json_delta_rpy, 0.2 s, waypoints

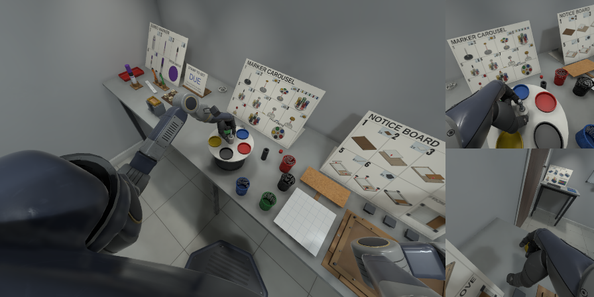R 456 -688 132, 41 -10 -91, -23 -97 0, 44, tips 15 6 125, 15 87 126, 6 44 74, -10 40 66, -21 39 60. L 528 171 155, -16 -41 -90, -94 34 1, 11, tips 15 -27 124, 15 -62 126, 7 -45 63, -10 -42 56, -22 -41 51. Base. Camera 102 28 680, 55 23 -81, 39 -92 0

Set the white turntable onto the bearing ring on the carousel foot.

{"right": {"position": {"x": -0.1, "y": 0.1, "z": -0.1}, "grip": 0.45, "index": {"index_x": 0.5, "index_y": 0.5, "index_z": 0.1}, "middle": {"middle_x": 0.0, "middle_y": 0.0, "middle_z": 0.1}, "ring": {"ring_x": 0.0, "ring_y": 0.0, "ring_z": 0.1}, "little": {"little_x": 0.5, "little_y": 0.1, "little_z": 0.3}}, "left": {"position": {"x": 0.1, "y": -0.7, "z": -40.6}, "rotation": {"roll": -0.1, "pitch": -0.1, "yaw": 0.0}, "grip": 0.00, "thumb": {"thumb_x": 5.0, "thumb_y": -32.9, "thumb_z": -13.0}, "index": {"index_x": 6.0, "index_y": 29.9, "index_z": -13.8}, "middle": {"middle_x": 0.0, "middle_y": 0.0, "middle_z": -0.1}, "ring": {"ring_x": -0.2, "ring_y": -0.3, "ring_z": -0.4}, "little": {"little_x": 0.7, "little_y": 0.9, "little_z": 0.8}}, "base": {"forward": 0.0, "left": -0.1, "turn_left": 0.0}}
